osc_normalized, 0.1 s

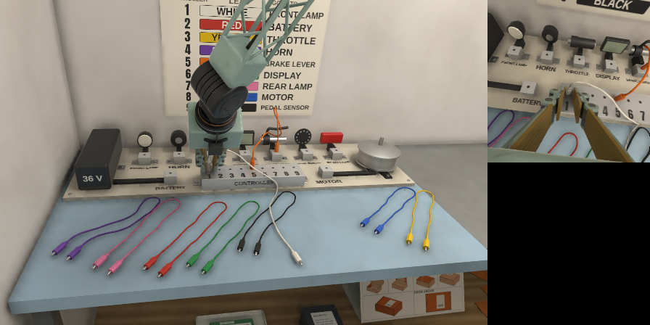R 731 703 931, 58 1 -82, 1 -100 0, 21. Base. Camera -120 771 1414, 86 -17 -49, -16 -99 6

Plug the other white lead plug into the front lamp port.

[-0.022, -0.006, 0.033, 0.000, 0.000, 0.000, 0.77, 0.000, 0.000, 0.000]
